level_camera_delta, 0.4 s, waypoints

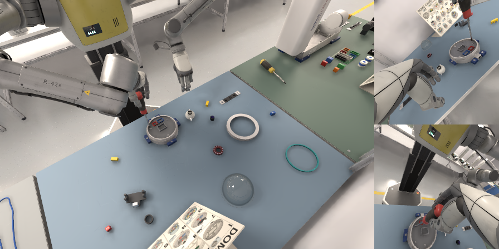R -193 491 471, 1 100 0, -6 0 100, 26, tips 15 28 134, 25 70 135, 7 71 135, -11 65 132. L -48 611 675, 0 100 0, -40 0 92, 42, tips 14 -22 134, 26 -80 135, 7 -80 135, -11 -44 71. Base. Camera 705, -3 81 59, 100 4 0

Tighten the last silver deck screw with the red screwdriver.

R503500499499396501485t493518494i498488497m500495498 L500500500500500500499t500500500i500500500m500500500r500500500 B500500500
